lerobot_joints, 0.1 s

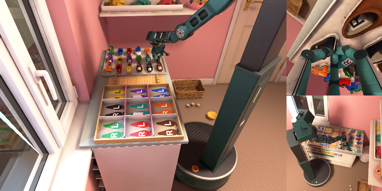R joints -8 34 40 -44 -85 -43, 585 -35 41, 31 -14 -94, 40 92 0, 4, tips 0 -10 152, 10 6 152, -8 4 152. Torso joints 707. Base. Camera -331 888 758, 58 -50 -65, -65 -76 -1
{"j1.pos": -7.6, "j2.pos": 34.5, "j3.pos": 40.2, "j4.pos": -43.7, "j5.pos": -85.1, "j6.pos": -43.4, "grip.pos": 3, "thumb_x.pos": 0.0, "thumb_y.pos": -10.5, "thumb_z.pos": 152.5, "index_x.pos": 9.7, "index_y.pos": 5.6, "index_z.pos": 151.6, "middle_x.pos": -7.7, "middle_y.pos": 4.5, "middle_z.pos": 152.0, "t1.pos": 707.4, "forward.pos": 0.0, "left.pos": 0.0, "turn_left.pos": 0.0}

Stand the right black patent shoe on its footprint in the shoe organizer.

{"j1.pos": -7.6, "j2.pos": 33.5, "j3.pos": 43.5, "j4.pos": -43.5, "j5.pos": -86.8, "j6.pos": -45.1, "grip.pos": 13, "thumb_x.pos": 0.0, "thumb_y.pos": 14.5, "thumb_z.pos": 137.5, "index_x.pos": -17.3, "index_y.pos": -10.4, "index_z.pos": 130.5, "middle_x.pos": 18.2, "middle_y.pos": -10.5, "middle_z.pos": 131.0, "t1.pos": 707.4, "forward.pos": -0.2, "left.pos": 0.0, "turn_left.pos": 0.0}
